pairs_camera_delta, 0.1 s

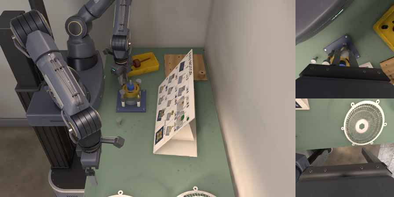R -168 219 937, 0 69 73, 0 73 -69, 110. L -121 -90 1424, 1 69 72, 61 -58 54, 24. Base. Camera 1086, 0 -69 -73

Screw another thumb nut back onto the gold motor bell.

R: position x=+0 y=+0 z=+0 rotation rx=-0.1 ry=+0.0 rz=+0.0 | L: position x=+0 y=+0 z=+0 rotation rx=+0.1 ry=+16.4 rz=+17.4 grip=+10 | base forward=+0 left=+0 turn_left=+0.0
